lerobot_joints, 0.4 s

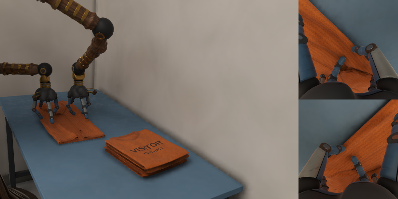R joints 48 66 -134 95 54 -54 -82, 513 -229 831, 0 0 -100, -88 47 0, 36, tips 0 -28 179, 146 0 158, 0 27 179, -146 0 158. L joints -13 0 -43 92 0 -92 27, 336 -135 832, 0 0 -100, -88 48 1, 35, tips 0 28 179, 146 0 157, 0 -27 179, -146 0 158. Torso joints 613. Base. Camera -816 -1441 1489, 84 45 -30, 49 -87 7
{"right_j1.pos": 47.6, "right_j2.pos": 65.8, "right_j3.pos": -134.2, "right_j4.pos": 95.3, "right_j5.pos": 54.3, "right_j6.pos": -53.5, "right_j7.pos": -82.0, "right_grip.pos": 18, "right_thumb_x.pos": 0.0, "right_thumb_y.pos": -27.9, "right_thumb_z.pos": 179.0, "right_index_x.pos": 146.0, "right_index_y.pos": 0.0, "right_index_z.pos": 157.5, "right_middle_x.pos": -0.1, "right_middle_y.pos": 27.5, "right_middle_z.pos": 178.8, "right_ring_x.pos": -145.9, "right_ring_y.pos": 0.0, "right_ring_z.pos": 157.7, "left_j1.pos": -12.9, "left_j2.pos": -0.4, "left_j3.pos": -42.7, "left_j4.pos": 92.3, "left_j5.pos": -0.3, "left_j6.pos": -92.2, "left_j7.pos": 27.0, "left_grip.pos": 18, "left_thumb_x.pos": 0.0, "left_thumb_y.pos": 27.7, "left_thumb_z.pos": 179.0, "left_index_x.pos": 145.8, "left_index_y.pos": 0.0, "left_index_z.pos": 157.4, "left_middle_x.pos": 0.0, "left_middle_y.pos": -27.0, "left_middle_z.pos": 178.6, "left_ring_x.pos": -145.8, "left_ring_y.pos": -0.1, "left_ring_z.pos": 157.6, "t1.pos": 612.9, "forward.pos": 0.0, "left.pos": 0.0, "turn_left.pos": 0.0}

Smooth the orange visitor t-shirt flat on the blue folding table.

{"right_j1.pos": 49.1, "right_j2.pos": 62.8, "right_j3.pos": -132.9, "right_j4.pos": 93.3, "right_j5.pos": 52.9, "right_j6.pos": -54.7, "right_j7.pos": -84.4, "right_grip.pos": 18, "right_thumb_x.pos": 0.0, "right_thumb_y.pos": -27.6, "right_thumb_z.pos": 179.1, "right_index_x.pos": 146.8, "right_index_y.pos": 0.0, "right_index_z.pos": 157.4, "right_middle_x.pos": -0.1, "right_middle_y.pos": 27.9, "right_middle_z.pos": 179.0, "right_ring_x.pos": -146.7, "right_ring_y.pos": 0.0, "right_ring_z.pos": 157.5, "left_j1.pos": -13.1, "left_j2.pos": 0.0, "left_j3.pos": -42.9, "left_j4.pos": 89.9, "left_j5.pos": 0.0, "left_j6.pos": -90.1, "left_j7.pos": 27.8, "left_grip.pos": 18, "left_thumb_x.pos": 0.0, "left_thumb_y.pos": 27.8, "left_thumb_z.pos": 179.0, "left_index_x.pos": 146.1, "left_index_y.pos": 0.0, "left_index_z.pos": 157.1, "left_middle_x.pos": 0.0, "left_middle_y.pos": -27.8, "left_middle_z.pos": 179.1, "left_ring_x.pos": -146.3, "left_ring_y.pos": 0.0, "left_ring_z.pos": 157.9, "t1.pos": 612.8, "forward.pos": -0.1, "left.pos": 0.0, "turn_left.pos": 0.0}
